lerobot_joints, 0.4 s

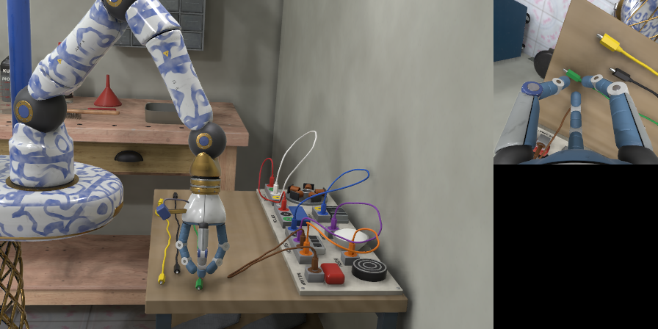R joints 15 36 -3 114 -20 26 -101, 471 -182 36, 4 -21 -98, -18 96 -21, 22, tips 0 -19 147, 17 10 147, -16 10 146. Torso joints 529. Base. Camera 665 -1264 562, -10 96 -27, 99 13 6
{"j1.pos": 15.3, "j2.pos": 35.8, "j3.pos": -3.3, "j4.pos": 113.5, "j5.pos": -20.0, "j6.pos": 26.3, "j7.pos": -100.6, "grip.pos": 15, "thumb_x.pos": 0.0, "thumb_y.pos": -18.9, "thumb_z.pos": 146.5, "index_x.pos": 16.6, "index_y.pos": 9.6, "index_z.pos": 146.6, "middle_x.pos": -16.0, "middle_y.pos": 9.5, "middle_z.pos": 146.2, "t1.pos": 529.1, "forward.pos": 0.0, "left.pos": 0.0, "turn_left.pos": 0.0}

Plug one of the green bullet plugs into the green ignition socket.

{"j1.pos": 15.1, "j2.pos": 39.0, "j3.pos": -4.9, "j4.pos": 112.5, "j5.pos": -19.1, "j6.pos": 24.5, "j7.pos": -99.0, "grip.pos": 15, "thumb_x.pos": 0.0, "thumb_y.pos": -18.7, "thumb_z.pos": 146.8, "index_x.pos": 16.4, "index_y.pos": 9.1, "index_z.pos": 146.8, "middle_x.pos": -17.0, "middle_y.pos": 9.9, "middle_z.pos": 146.6, "t1.pos": 529.0, "forward.pos": 0.0, "left.pos": 0.0, "turn_left.pos": 0.0}
